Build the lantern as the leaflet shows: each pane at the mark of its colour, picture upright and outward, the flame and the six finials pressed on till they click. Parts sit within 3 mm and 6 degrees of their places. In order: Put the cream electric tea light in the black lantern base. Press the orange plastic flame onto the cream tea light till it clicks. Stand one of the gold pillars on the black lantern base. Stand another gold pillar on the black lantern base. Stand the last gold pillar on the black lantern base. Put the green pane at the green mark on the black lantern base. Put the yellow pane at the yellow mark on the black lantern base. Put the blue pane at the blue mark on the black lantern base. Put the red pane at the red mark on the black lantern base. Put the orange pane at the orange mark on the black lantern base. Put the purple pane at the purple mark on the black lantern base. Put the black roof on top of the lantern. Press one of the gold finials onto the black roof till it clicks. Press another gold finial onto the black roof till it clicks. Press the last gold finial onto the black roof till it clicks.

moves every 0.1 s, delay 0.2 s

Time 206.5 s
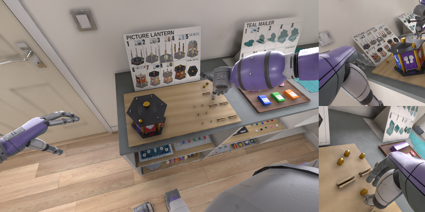C555 R576630363500600500573500569026t515526624i524567625m506567625r490540566e599534304 L422599292538588527466540415096t515512623i521394624m504394625r487393622e416590195 E479555

R500507501
R500514501
R500514501
R500510500
R500505500
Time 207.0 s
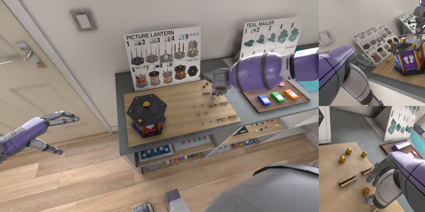C555 R576634363500600500573500569026t515526624i524567625m506567625r490540566e597536306 L422599292538588527466540415096t515512623i521394624m504394625r487393622e416590194 E479555

hold
hold
Rt500502500i499497500m500497500
Rt500504500i499495500m500495500
Ri500495500m500495500
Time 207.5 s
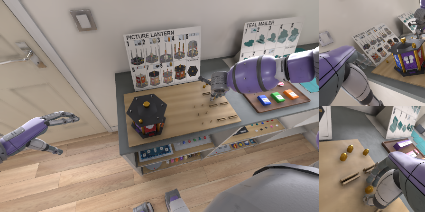C555 R576636363500600500573500569025t515526624i524567625m506567625r490540566e596537306 L422599292538588527466540415096t515512623i521394624m504394625r487393622e416590195 E479555

Rt500504500i500495500m500495500
Rt500503500i500495500m500495500
Rt500503500i500495500m500495500
Rt500503501i500494500m500494500
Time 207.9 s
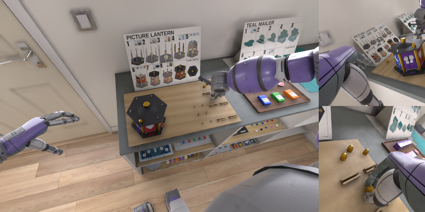C555 R576636363500600500573500569015t515531624i524560626m506561626r490540566e596537306 L422599292538588527466540415096t515512623i521394624m504394625r487393622e416590195 E479555

Rt500504501i500494500m500494500
Rt500499500m500499500
Rt500507497i499497498m500498498r500500499
Rt501513495i498496497m499495496r500500497
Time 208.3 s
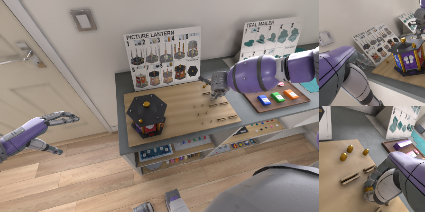C555 R576636364500600500573500569008t515532625i524555626m507555626r490540566e596537306 L422599292538588527466540415096t515512623i521394624m504394625r487393622e416590195 E479555

Rt502518494i498494497m499493496
Rt502515495r500500497
R500498500r500500497
R500487500t501513496i498492497
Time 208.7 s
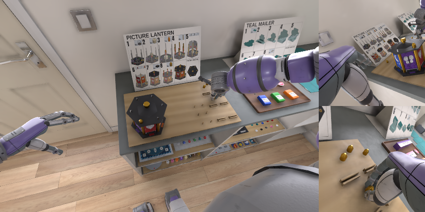C555 R576636363500600500573500569005t516535624i524555625m506555625r490540563e596537306 L422599292538588527466540415096t515512623i521394624m504394625r487393622e416590195 E479555

R498475499t500513496r500500497
R491474494
R482480488500500500500i499492497r500501497
R471483481
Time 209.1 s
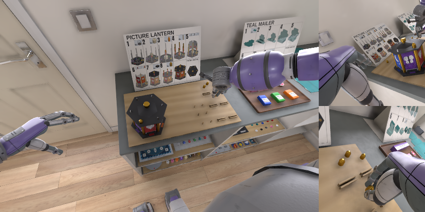C555 R574628362500600500573500569005t516535624i523555625m506555625r490540559e599533303 L422599292538588527466540415096t515512623i521394624m504394625r487393622e416590195 E479555

R462484476501500500500
R458484473r500501498e488496511
R457485473
R457485473500500499500
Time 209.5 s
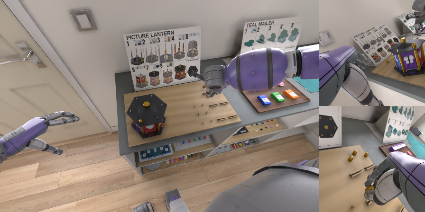C555 R561621354500600501573499569005t516535624i524555625m506555625r490541557e599532304 L422599292538588527466540415096t515512623i521394624m504394625r487393622e416590195 E479555

R457485472500500499500
R458485473501500500500
R457485472
R457484472500500500500
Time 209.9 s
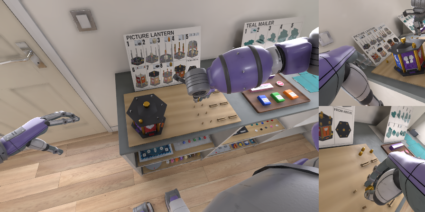C555 R542614342501600503572498569005t515535624i524555625m506555625r490542556e591532311 L422599292538588527466540415096t515512623i521394624m504394625r487393622e416590195 E479555

R456484473500500499500e457499521
R456485473e448490522
R456484472500500500500e442481519
R457484472501500500500e438476514
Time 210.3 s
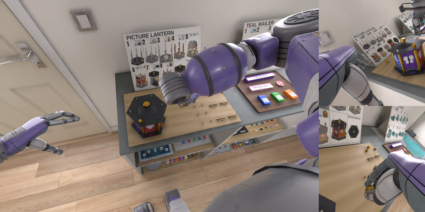C555 R523607330501600504572497569005t515535624i524555625m506555625r490542556e575533319 L422599292538588527466540415096t515512623i521394624m504394625r487393622e416590195 E479555

R458484473e435472508
R463487476e442473502
R470489481e453476497
R481492488500500500500e468481495
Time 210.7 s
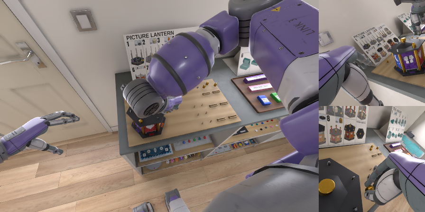C555 R503599316501600506572495569005t515535624i524555625m506555625r490542556e543521326 L422599292538588527466540415096t515512623i521394624m504394625r487393622e416590195 E479555

R491498495e484490497
R497505499t499513496i498492497m500494498r500501500e493499499
R500510500
R500507500
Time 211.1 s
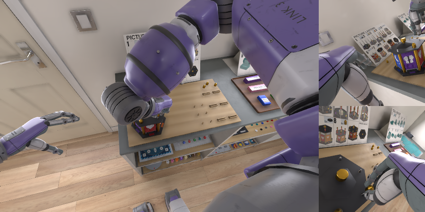C555 R498598313501600506572495569005t515535624i524555625m506555625r490542556e534515324 L422599292538588527466540415096t515512623i521394624m504394625r487393622e416590195 E479555

hold
hold
hold
R500502501
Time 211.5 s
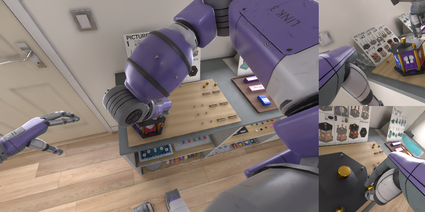C555 R498600313501600506572495569005t514535624i524554625m506555626r490543556e533517325 L422599292538588527466540415096t515512623i521394624m504394625r487393622e416590195 E479555

R500505501
R500506500t502513495
R500506500
R500506500
R500506500
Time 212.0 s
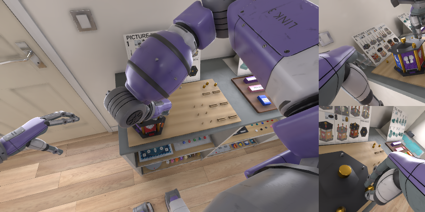C555 R498602313501600506572495569005t514535624i524554625m506555626r490543556e532518325 L422599292538588527466540415096t515512623i521394624m504394625r487393622e416590195 E479555

R500505500
R500504500
hold
hold
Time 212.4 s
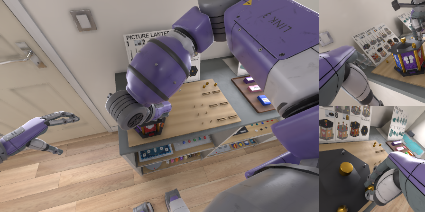C555 R498604313501600506572495569005t514535623i524554625m506555625r490543556e532520325 L422599292538588527466540415096t515512623i521394624m504394625r487393622e416590195 E479555

hold
R500501500
R500502500
hold
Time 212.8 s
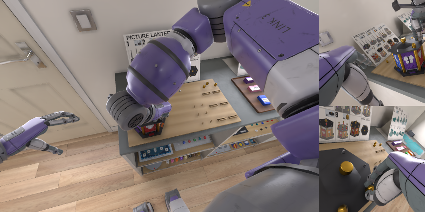C555 R498605313501600506572495569005t514535623i524554625m506555625r490543556e532520325 L422599292538588527466540415096t515512623i521394624m504394625r487393622e416590195 E479555

hold
Rt501510497i498494497m500495497
Rt500503499i499498499m500498499
Rt500499500i500501500m500501500
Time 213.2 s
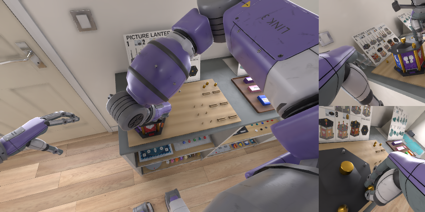C555 R498605313501600506572495569005t515535623i524554625m506555625r490543556e532520325 L422599292538588527466540415096t515512623i521394624m504394625r487393622e416590195 E479555

Rt500499500i500501500m500501500
Rt500498500i500502500m500502500
Rt500497500i500502500m500503500
Rt500493500i500507500m500508500r500499502
Rt500490501i500511500m500512500r500499505
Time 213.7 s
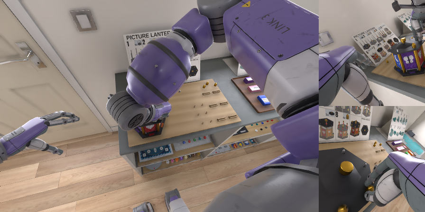C555 R498605313501600506572495569008t515533623i524557625m506557625r490543556e532520325 L422599292538588527466540415096t515512623i521394624m504394625r487393622e416590195 E479555

Rt500489501i500508500m500508500r500499505
Rt500489501m500503500r500499506
Rt500491501r500499505
R499500500t500492501r500499504
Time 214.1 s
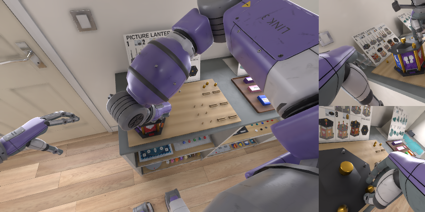C555 R498605313501600506572495569024t515527623i524566625m506567625r490542560e532520325 L422599292538588527466540415096t515512623i521394624m504394625r487393622e416590195 E479555

hold
R500500500t500496501
R500497500t500498501r500500501
R500487500t500500501
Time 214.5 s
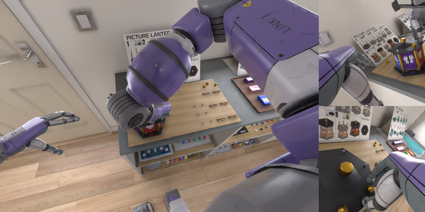C555 R498605313501600506572495569032t515520624i524567625m506567625r490541565e532520325 L422599292538588527466540415096t515512623i521394624m504394625r487393622e416590195 E479555

R501477501t500505500
R507479506t500507500
R515488513500499499500t500507499
R526500523499498499500
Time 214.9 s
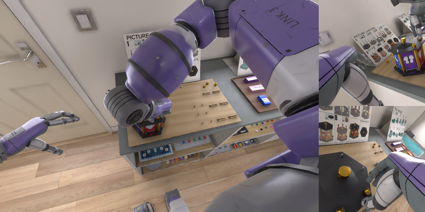C555 R498598314501600506572495569031t515521625i524567625m506567625r490541566e535515325 L422599292538588527466541415096t515512623i521394624m504394625r487393622e416590195 E479555

R534509529499497500500
R538514532499497501500t500501500
R538514533500497501500
R539514534500496500500e555515491
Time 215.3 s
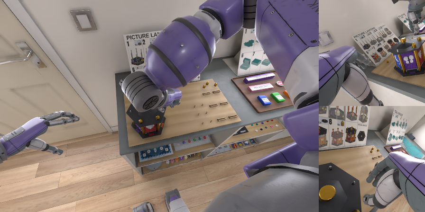C555 R510599324501600504570496572025t515526624i524567625m506567625r490541566e553513325 L422599292538588527466541415096t515512623i521394624m504394625r487393622e416590194 E479555

R538513533500496500500e559526486
R540514534500497500500e556528481
R541514535500497500500e548520479
R539514534500497500500e535511481
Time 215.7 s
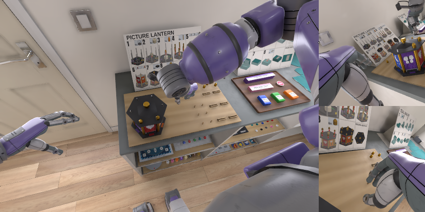C555 R527605339500600503566497575025t515527624i524567625m506567625r490541566e578522319 L422599292538588527466541415096t515512623i521394624m504394625r487393622e416590195 E479555

R539514535500497500500e532511480
R539513534500497500500e526510482
R539514533500497500500e519506486
R539514534500497501500e514503489
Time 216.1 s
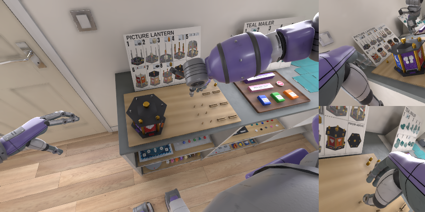C555 R543611353501600502563498578025t515527624i524567625m506567625r490541566e589526312 L422599292538588527466541415096t515512623i521394624m504394625r487393622e416590195 E479555

R539514535500497501500
R538514535500496500500e507509493
R538513534500496500500
R539514534500497501500
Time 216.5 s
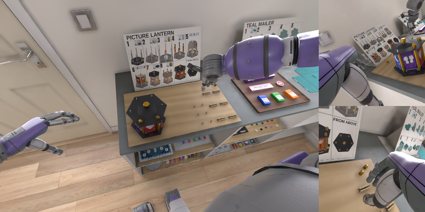C555 R562618369500600501558499581025t515527624i524567625m506567625r490541566e596530307 L422599292538588527466540415096t515512623i521394624m504394625r487393622e416590195 E479555

R537514534500497501500
R533512531
R525509524501498500500
R516508516
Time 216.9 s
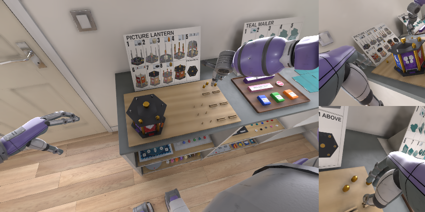C555 R578624382500600500554500584025t515527624i524567625m506567625r490541566e595532307 L422599292538588527466540415096t515512623i521394624m504394625r487393622e416590195 E479555

R506507508
R501509503
R499511501500500500500
R499507500
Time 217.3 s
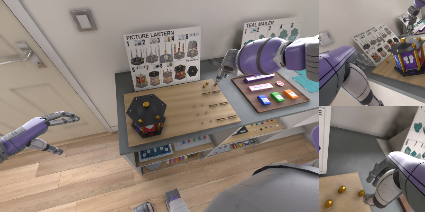C555 R586628390500600500552500585025t515527624i524567625m506567625r490541566e591536310 L422599292538588527466540415096t515512623i521394624m504394625r487393622e416590195 E479555

R500502500
hold
hold
R499507500
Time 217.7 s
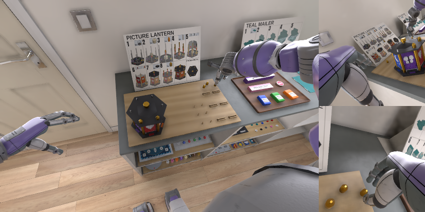C555 R586630390500600500552500585025t515527624i524567625m506567625r490541566e590537310 L422599292538588527466540415096t515512623i521394624m504394625r487393622e416590195 E479555

R499514500
R499514500
R500510500
R500505501
